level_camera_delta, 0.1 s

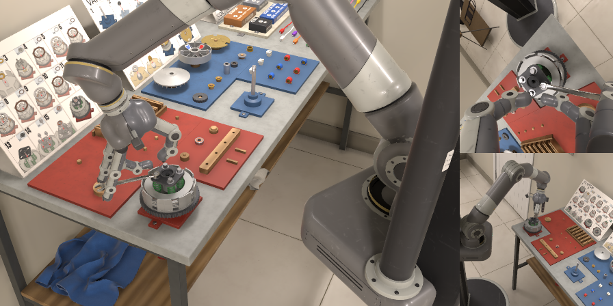R -155 737 911, 36 92 13, -87 38 -31, 14, tips 0 -20 158, 30 123 158, 0 18 160, -30 125 157. Base. Camera 862, 0 61 79, 100 -1 0

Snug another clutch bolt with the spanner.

R507501506500545500500t500500500i500499500m500501500r500499500 B500500500
